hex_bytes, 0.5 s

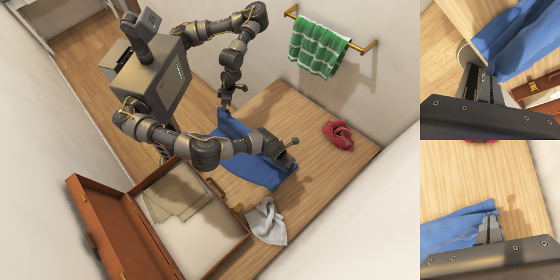R 223 1018 432, 41 90 11, 59 -17 -79, 3. L -62 960 726, -24 96 -11, -9 -13 -99, 3. Base. Camera 1927, -12 87 48, 99 14 0

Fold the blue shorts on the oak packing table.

9F68247868317FC816FB497664456B7FD82A806FD7800800800
